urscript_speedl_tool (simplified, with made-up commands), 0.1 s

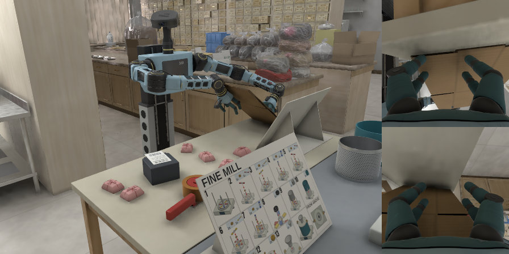R 214 463 1637, 44 79 43, -72 2 69, 69, tips 19 -43 131, 19 43 131, -19 43 131, -19 -44 132. L 421 560 1801, -61 60 -53, 57 -13 -81, 69, tips 19 43 131, 19 -43 131, -19 -43 131, -19 43 131. Base. Camera 1396, -1 33 95, 100 3 0

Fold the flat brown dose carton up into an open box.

right: speedl(in_tool([0.071, -0.006, -0.050, 0.45, -0.28, -0.93]), a=5)
right: rq_move(97)
right: set_thumb([0.000, 0.000, 0.000])
right: set_index([0.000, 0.000, 0.000])
right: set_middle([0.000, 0.000, 0.000])
right: set_ring([0.000, 0.000, 0.000])
left: speedl(in_tool([-0.035, 0.032, -0.042, -0.64, -0.03, 0.48]), a=5)
left: rq_move(95)
left: set_thumb([0.000, 0.000, 0.000])
left: set_index([0.000, 0.000, 0.000])
left: set_middle([0.000, 0.000, 0.000])
left: set_ring([0.000, 0.000, 0.000])
set_base([0.000, 0.000, 0.00])
